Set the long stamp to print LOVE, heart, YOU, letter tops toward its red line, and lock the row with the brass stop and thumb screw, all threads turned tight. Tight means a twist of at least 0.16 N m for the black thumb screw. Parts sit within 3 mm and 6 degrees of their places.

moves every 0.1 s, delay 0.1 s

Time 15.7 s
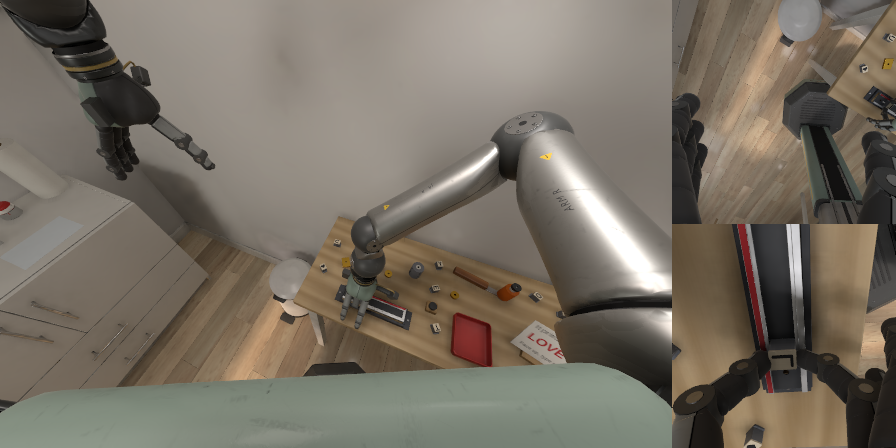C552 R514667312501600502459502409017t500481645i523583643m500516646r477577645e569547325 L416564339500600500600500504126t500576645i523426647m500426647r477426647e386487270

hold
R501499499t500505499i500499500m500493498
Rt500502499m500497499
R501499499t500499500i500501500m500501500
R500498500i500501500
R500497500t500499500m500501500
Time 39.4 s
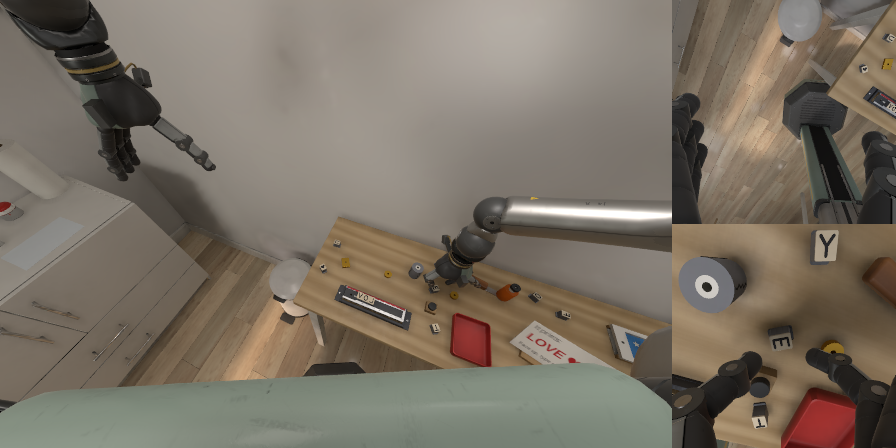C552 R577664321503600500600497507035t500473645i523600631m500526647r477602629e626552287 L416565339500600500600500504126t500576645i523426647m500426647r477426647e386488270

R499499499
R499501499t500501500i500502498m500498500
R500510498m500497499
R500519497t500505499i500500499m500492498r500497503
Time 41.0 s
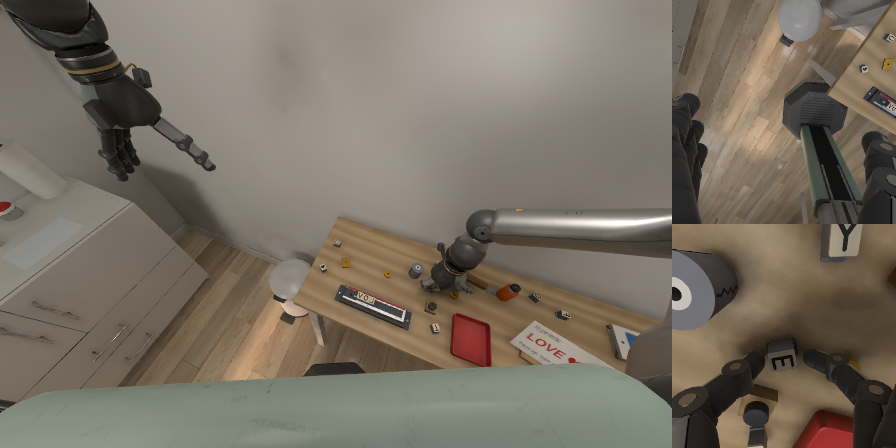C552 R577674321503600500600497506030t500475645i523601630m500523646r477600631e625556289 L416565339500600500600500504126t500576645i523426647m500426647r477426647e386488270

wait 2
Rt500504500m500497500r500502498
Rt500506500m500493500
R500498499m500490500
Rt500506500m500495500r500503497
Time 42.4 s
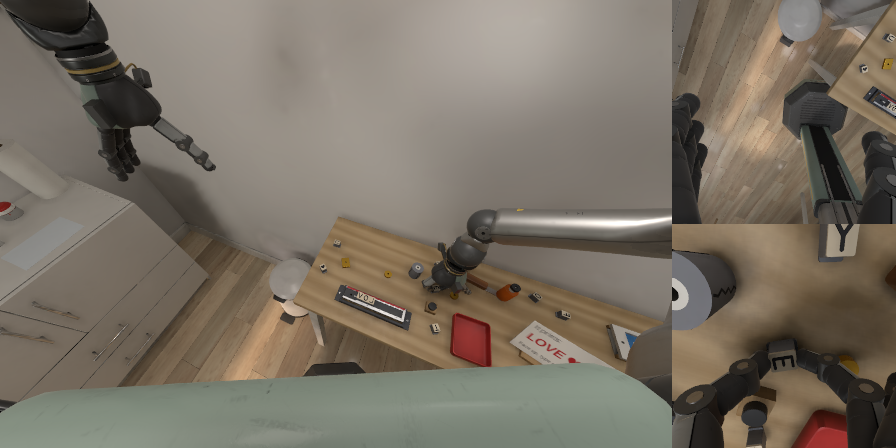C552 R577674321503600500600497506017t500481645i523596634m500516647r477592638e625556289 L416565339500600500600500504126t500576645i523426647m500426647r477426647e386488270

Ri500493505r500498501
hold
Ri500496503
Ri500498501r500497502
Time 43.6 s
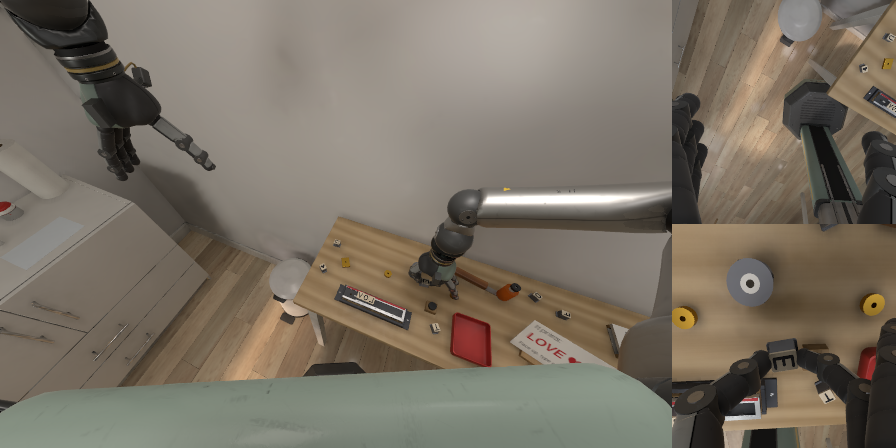C552 R562658320506600498592494461017t500481645i523584643m500517647r477584643e617551299 L416564339500600500600500504126t500576645i523426647m500426647r477426647e386487270

R457499496499539498500
R458499496498538499500e463503526
R458499496498538499500e463496524
R458500496498538499500e467501519
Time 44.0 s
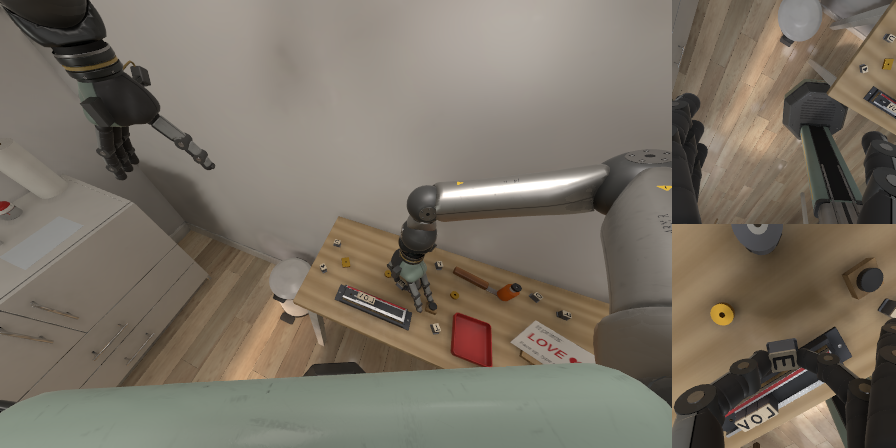C552 R543658318506600492555490417017t500481645i523584643m500516647r477583643e602553311 L416565339500600500600500504126t500576645i523426647m500426647r477426647e386487270

R457500496498538500500
R458499497498538500500
R460501496498538500500
R461504496498536500500
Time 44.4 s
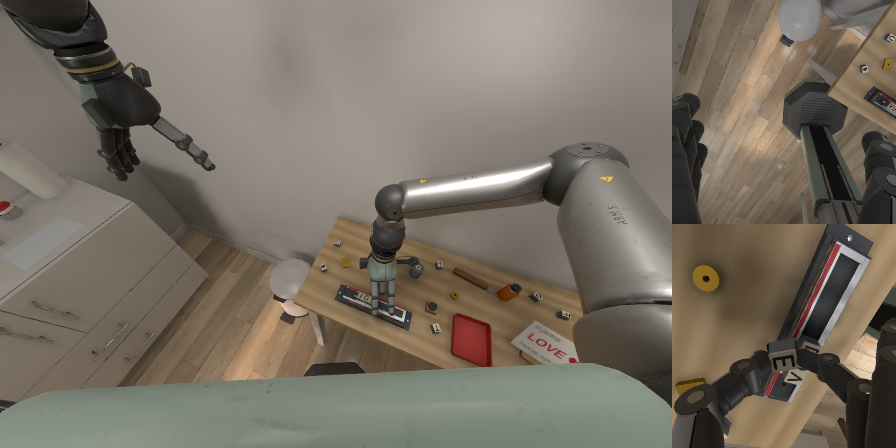C552 R524658317501599486500486401017t500481645i523584643m500516647r477583643e589556318 L416565339500600500600500504126t500576645i523426647m500426647r477426647e386487270

R467508496498531501500
R477512497499522501500
R487511498500514500500
R495505499
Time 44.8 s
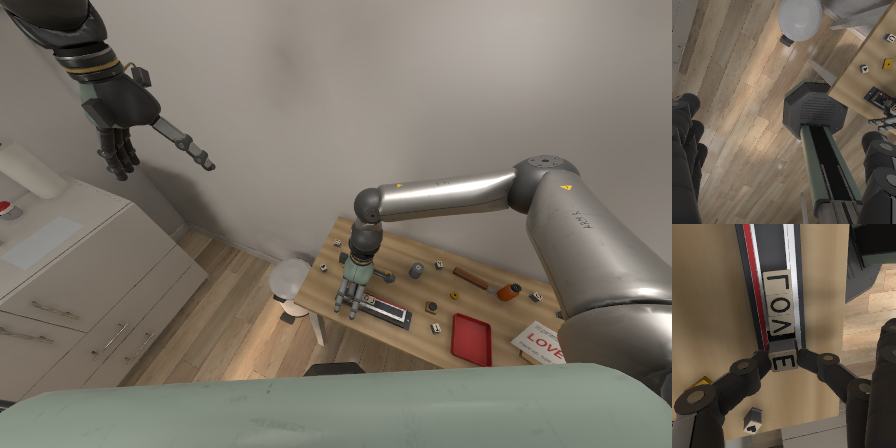C552 R509662316494599485456484412017t500481645i523584643m500516647r477583643e581564320 L416565339500600500600500504126t500576645i523426647m500426647r477426647e386487270

hold
hold
hold
hold
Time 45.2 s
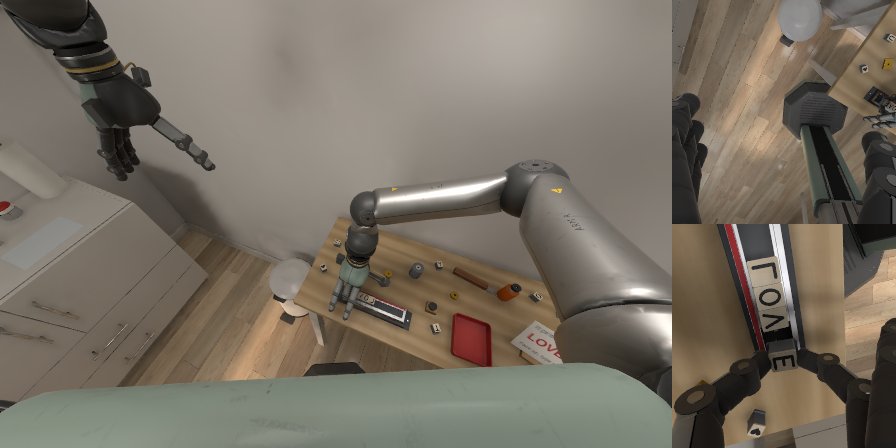C552 R507663316494599485452484414017t500481645i523584643m500516647r477583643e580565321 L416565339500600500600500504126t500576645i523426647m500426647r477426647e386487270

hold
R502499499
hold
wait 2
R501503500497499502500
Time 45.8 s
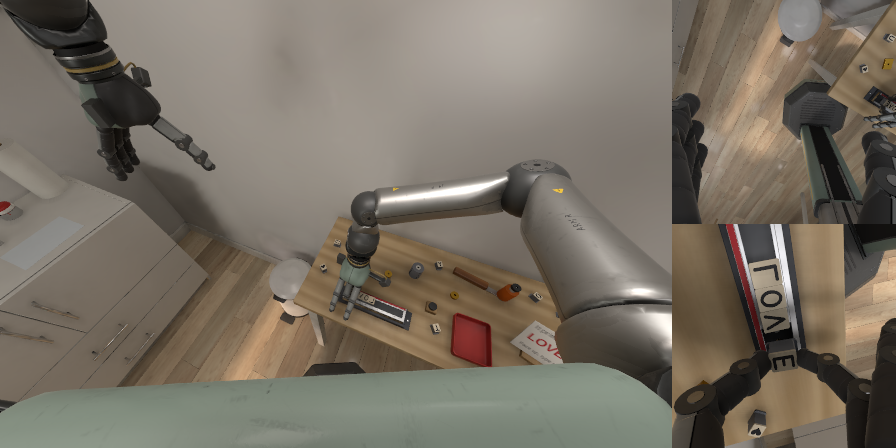C552 R508663316493599485452484414017t500481645i523584643m500516647r477583643e580565320 L416565339500600500600500504126t500576645i523426647m500426647r477426647e386487270

R501506501495497503500
R502506500496498502500
R502505499
R502502500
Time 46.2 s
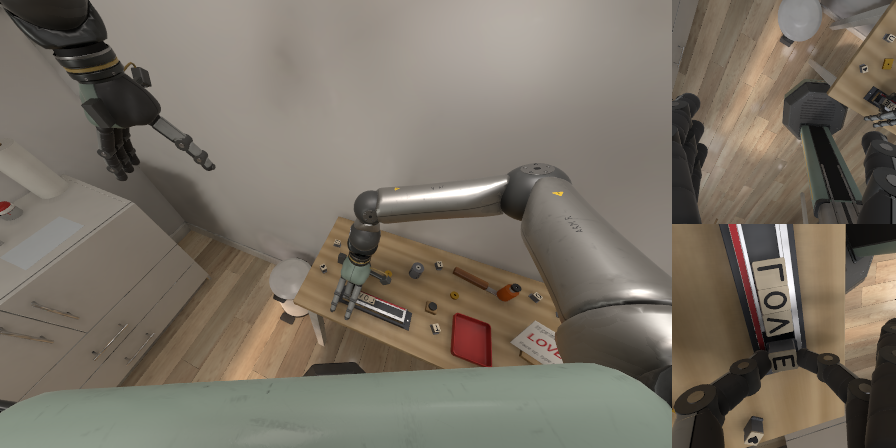C552 R508666316491597480454478414017t500481645i523584643m500516647r477583643e581567320 L416565339500600500600500504126t500576645i523426647m500426647r477426647e386487270

R501500501501500500500
R501501499505500499500
R501503497509500497500
R501504495512500495500
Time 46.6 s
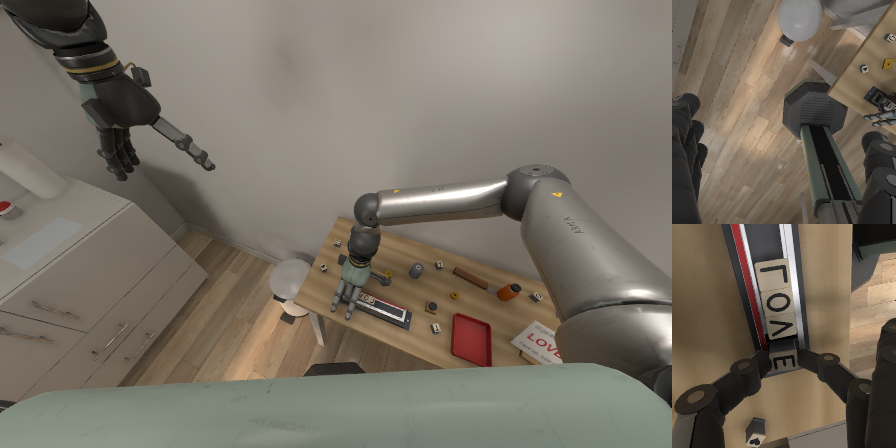C552 R508667316492598484454482413017t500482645i523585643m500517647r477583643e581567320 L416565339500600500600500504126t500576645i523426647m500426647r477426647e386487270

R500504495512500495500e485498505
R502503496507500497500
R505502496
R509502495
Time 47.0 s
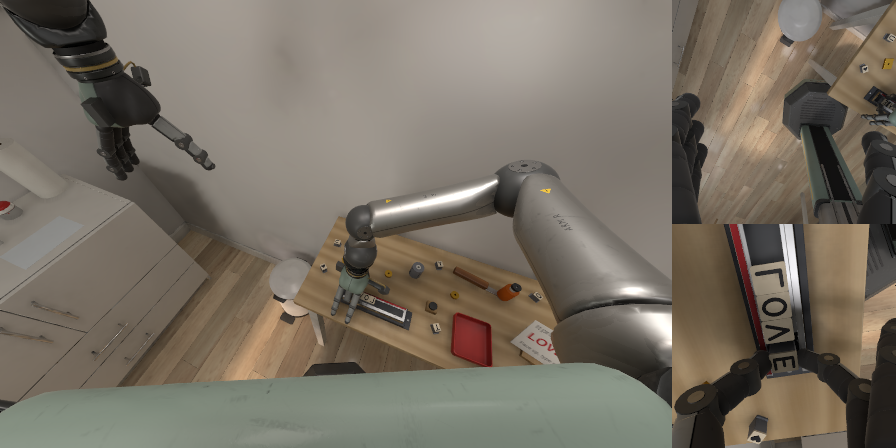C552 R509667315498600497454497411017t500482645i523585643m500517647r477583643e577566321 L416565339500600500600500504126t500576645i523426647m500426647r477426647e387487270

R512501494
R514501493
R513501494
R509501495
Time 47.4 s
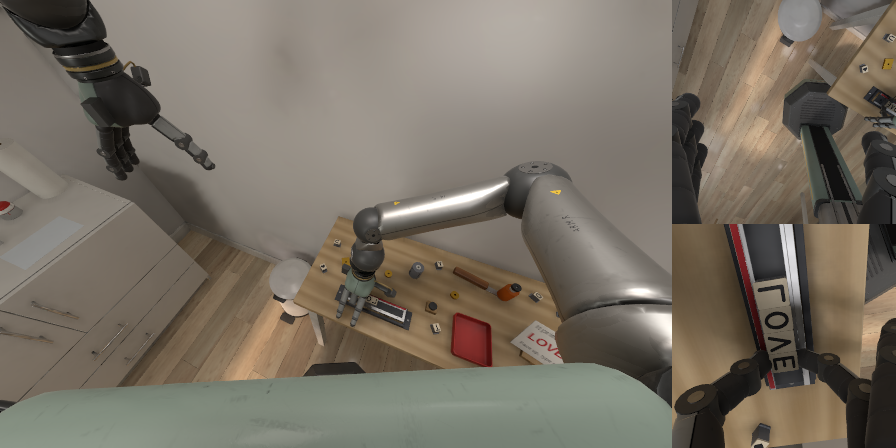C552 R513667313498600497454497411017t500482645i523585643m500517647r477583643e581566320 L416564339500600500600500504126t500576645i523426647m500426647r477426647e386487270

hold
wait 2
R501500499t500503499i500502499m500494498
Rt500499500i500501500m500499500
R501499499m500501500
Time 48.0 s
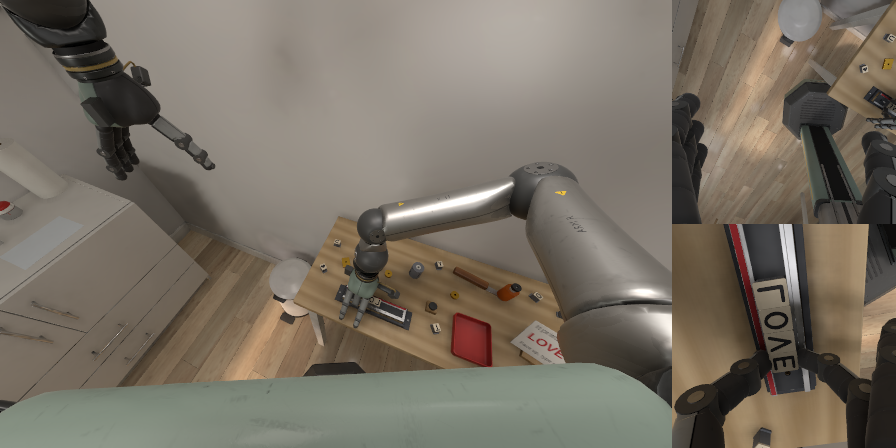C552 R514667313498600497454497411017t500482645i523585643m500517647r477583643e583566320 L416565339500600500600500504126t500576645i523426647m500426647r477426647e386487270

hold
R500498499t500499500i500499500m500501500
R500497499i500501500m500501500r500501499
R498490501501498500500t500495500i500503498m500505500r500505497
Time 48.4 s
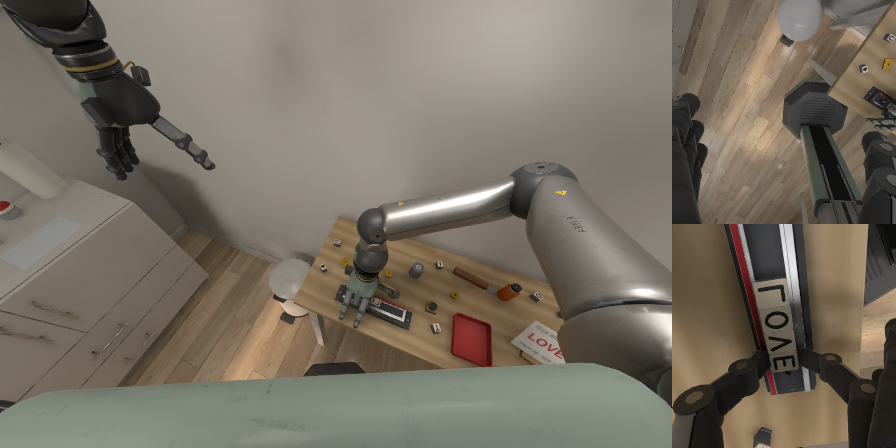C552 R514667313498600497454496411020t500480645i523585643m500519647r477583643e583566320 L416564339500600500600500504126t500576645i523426647m500426647r477426647e386487270

R494483505501494500500t500492500i500511493m500508500r500512492
R481486517500485500500i500511492m500507500r500513491
R469493529499475499500i500513490r500513491
R462496536500470499500i500508493r500510493
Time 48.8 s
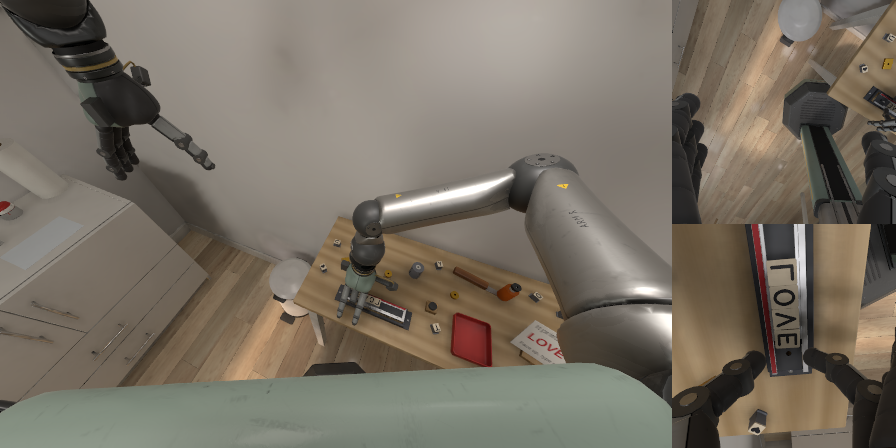C552 R510662317498600498464497407033t500474645i523593637m500525647r477592638e579562322 L416564339500600500600500504126t500576645i523426647m500426647r477426647e386487270

R460496537500468500500i500508493r500507495
R462497535500469500500i500507494r500503497e452488506
R465500532500471500500
R474505524501478501500i500503498
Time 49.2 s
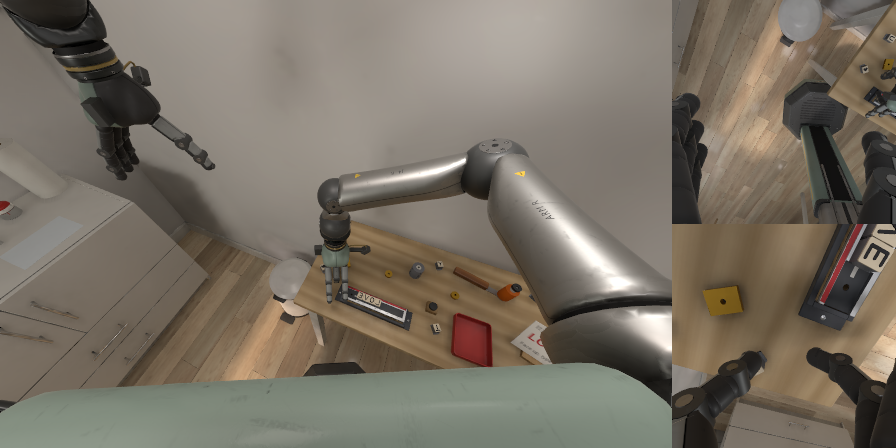C552 R494661333501600496511496401037t500472645i523598634m500527647r477601631e559558325 L416565339500600500600500504126t500576645i523426647m500426647r477426647e387487269

R484509515501486501500i500504497r500501499
R494506507501493500500i500502498
hold
Ri500501499
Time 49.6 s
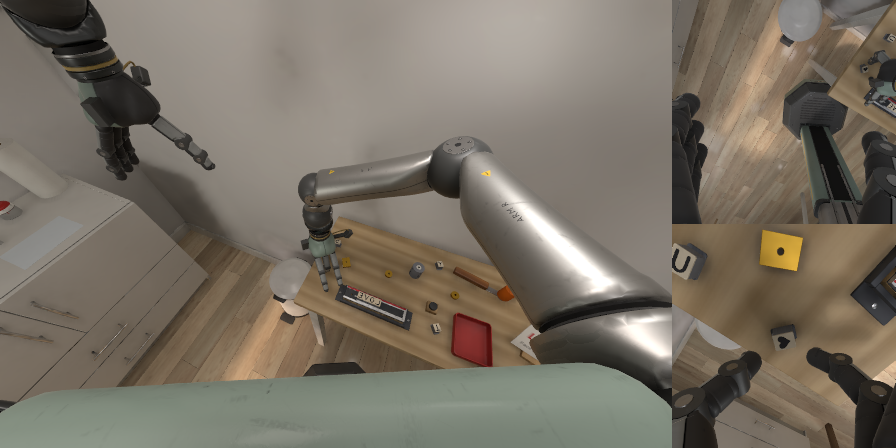C552 R485664341501600497534496406037t500472645i523602630m500527647r477602629e548557325 L416565339500600500600500504126t500576645i523426647m500426647r477426647e387487269

R501500498i500503497
Ri500503497
hold
hold
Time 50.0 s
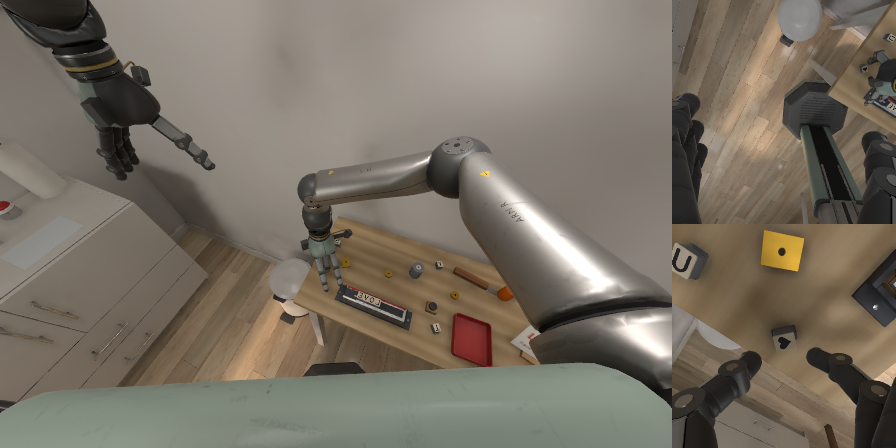C552 R485664341501600497534497406037t500472645i523601631m500527647r477602629e547557325 L416564339500600500600500504126t500576645i523426647m500426647r477426647e386487269

R501500498i500503497
hold
hold
hold
R501509498500501501500t500502499i500502498m500497499
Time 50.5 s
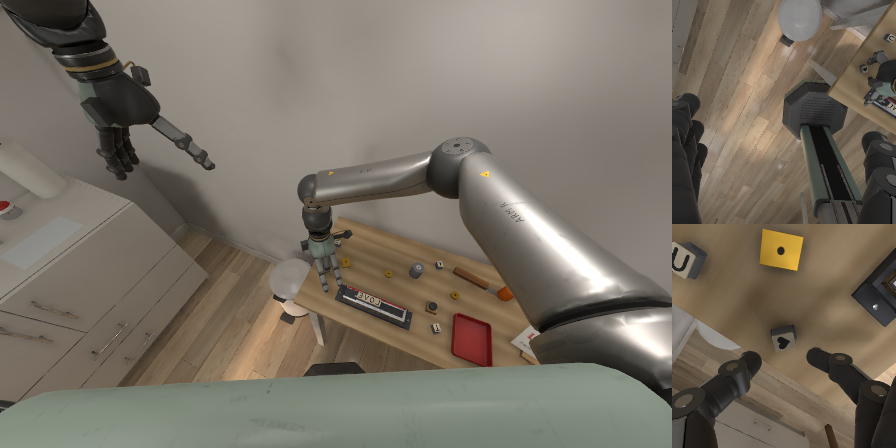C552 R485664340501600497534497406037t500472645i523600631m500527647r477602629e547558325 L416565339500600500600500504126t500576645i523426647m500426647r477426647e386487269

R501519497t500506499i500501499m500492498r500498502
R501519497500501500500t500502499i500502498m500498499r500501500
R501513499t500504499i500501499m500494499r500498502
R501508499t500500501i500504496m500502501r500501499
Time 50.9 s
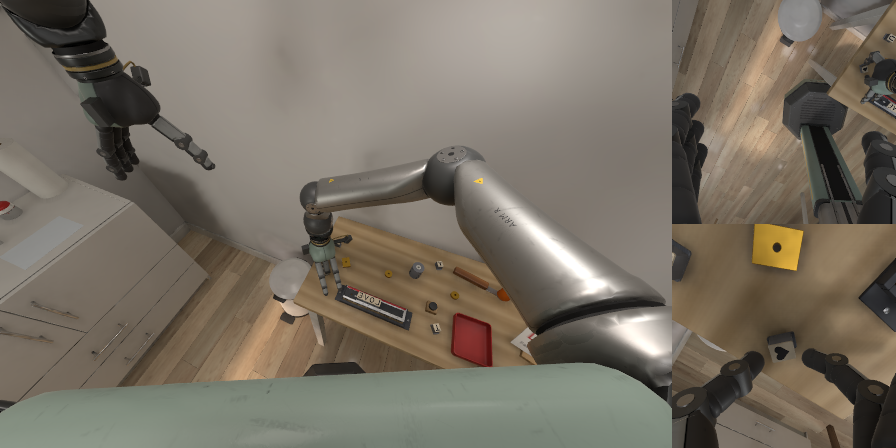C552 R485670340501600497533497406029t500475645i523599632m500522646r477602630e547562324 L416565339500600500600500504126t500576645i523426647m500426647r477426647e386487269

R501505499t500500501i500504496
Ri500504496
R501500499i500503498r500503497
hold
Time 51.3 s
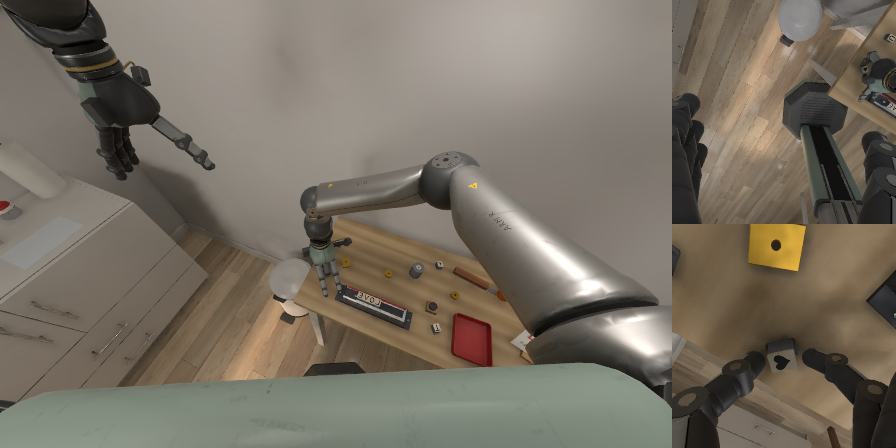C552 R485673340501600497532497405030t500475645i523599632m500523647r477600631e546564324 L416565339500600500600500504126t500576645i523426647m500426647r477426647e386487269

Ri500504496
Ri500502498
hold
hold
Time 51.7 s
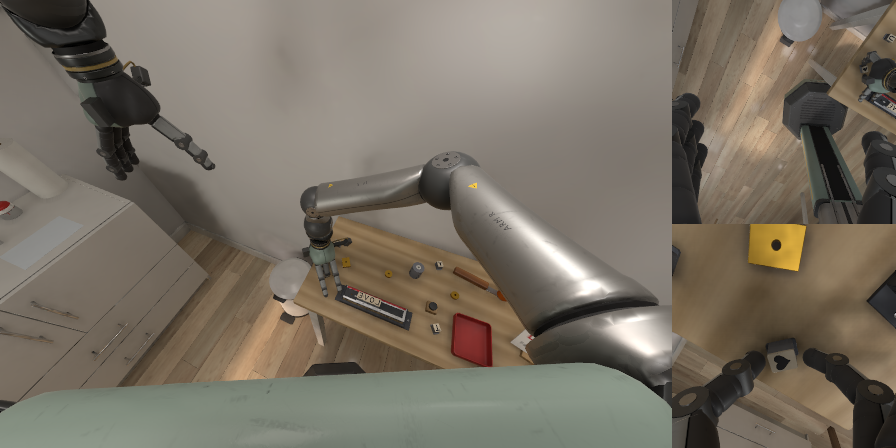C552 R485673340501600497532497405030t500475645i523603629m500523647r477600631e546564324 L416565339500600500600500504126t500576645i523426647m500426647r477426647e386487269

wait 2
Rt500504500m500496500r500502498
Rt500506500m500493500
Rm500495500
Rt500506500m500495500
Rt500506500m500495500
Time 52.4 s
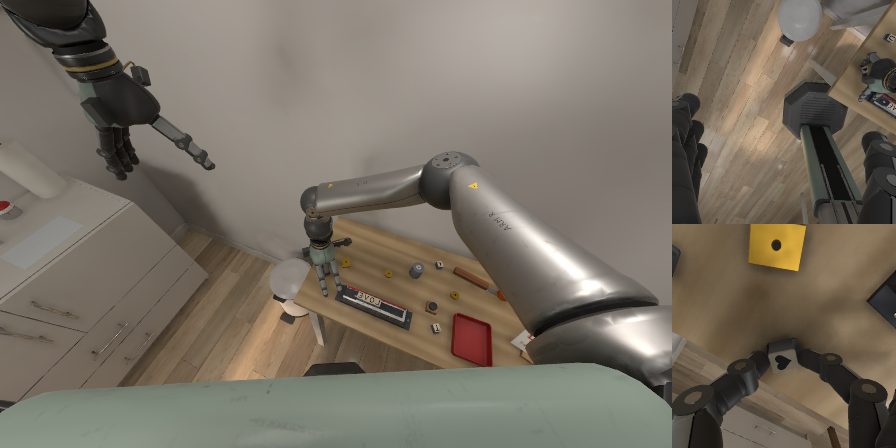C552 R485673340501600497532497405021t500480645i523603629m500519647r477600632e546564324 L416565339500600500600500504126t500576645i523426647m500426647r477426647e386487269

Rt500503498i500499501m500495498
Rt500505497i500494505m500490496r500499500
R501499499t500506497m500489495r500495504
Rt500507497i500494505m500489496r500494505
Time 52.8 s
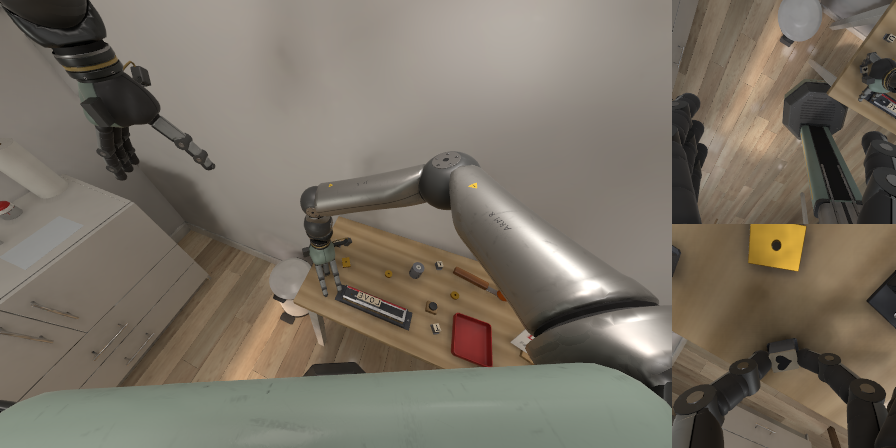C552 R485673340501600497532497405018t500481645i523600631m500517646r477598633e546564324 L416565339500600500600500504126t500576645i523426647m500426647r477426647e386487269

R501498499t500507498i500494505m500490497r500495504
R502492499500501500500i500494505r500496502
R503482497500503500500i500493505r500497502
R510477489499510500500i500493504
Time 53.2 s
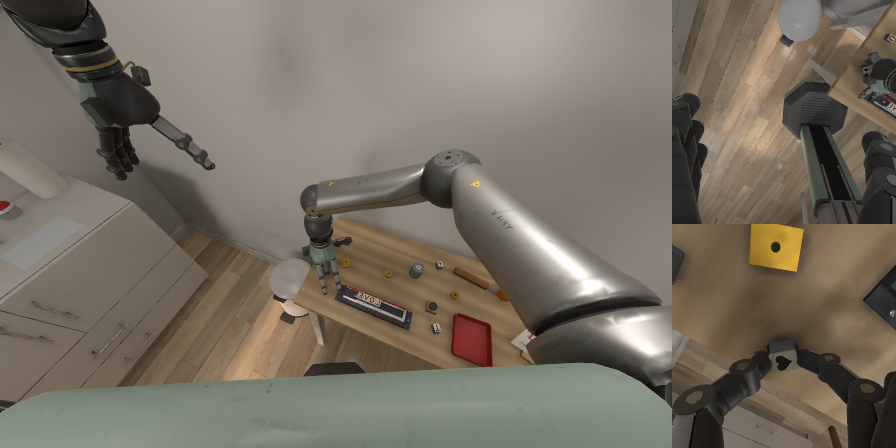C552 R485671340501600497531497405017t500482645i523594637m500517646r477590639e546563324 L416565339500600500600500504126t500576645i523426647m500426647r477426647e387487269

R521478479497521499500i500496503r500495503
R529482471495530499500i500495503r500496503
R532488467494533500500i500494503
R532492468494533500500i500498501r500498501e541499496
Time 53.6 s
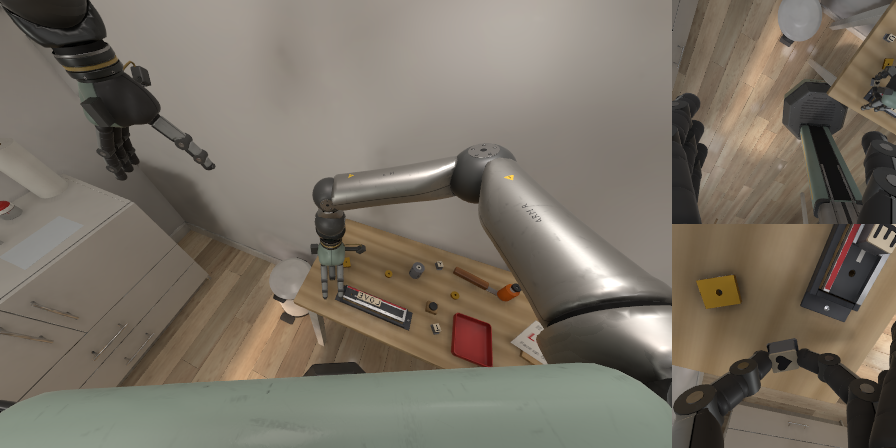C552 R495662330500600492497492400017t500482645i523587641m500517647r477587641e559560325 L416565339500600500600500504126t500576645i523426647m500426647r477426647e387487269

R530495470495532500500i500498501r500502499e538493495
R525499474496527500500i500497502e534501493
R519506480496520501500i500497502r500500499e528509492
R511507488497512501500r500500499
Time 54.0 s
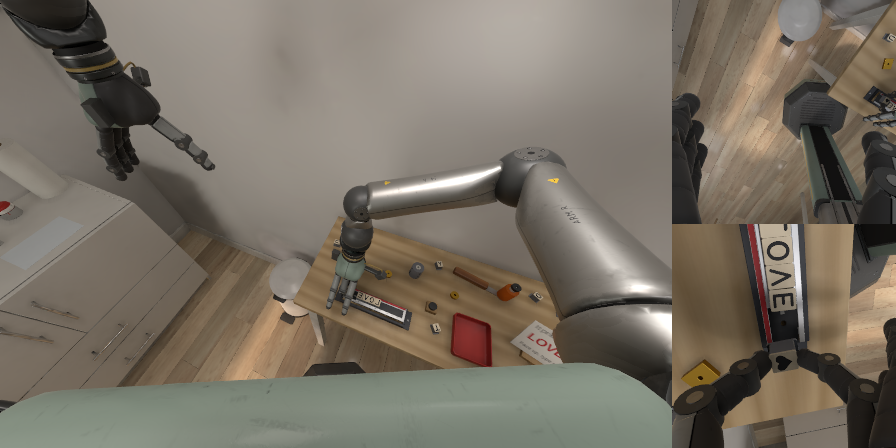C552 R506661318494599486455485412017t500482645i523583643m500517647r477588641e576561322 L416565339500600500600500504126t500576645i523426647m500426647r477426647e386487270

R505504495499505500500r500499500
Ri500501499r500495502
Rr500493504
hold
